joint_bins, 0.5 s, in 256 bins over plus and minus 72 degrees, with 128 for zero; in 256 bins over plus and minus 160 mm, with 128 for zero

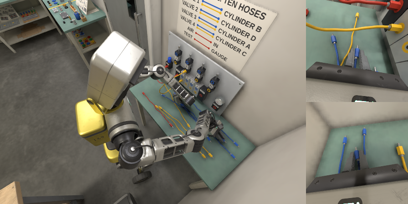R joints 72 8 -117 47 46 -81 -55, 598 -251 35, 35 -71 -61, -90 -44 0, 15. L joints 76 0 -126 53 75 -99 -26, 481 194 36, -4 79 -62, 100 5 0, 15. Torso joints 465. Base. Camera 110 -379 986, 16 51 -84, 93 -37 -5

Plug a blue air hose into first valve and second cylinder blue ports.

141 158 121 199 125 104 158 0 136 137 132 182 137 115 169 0 128 128 128 128
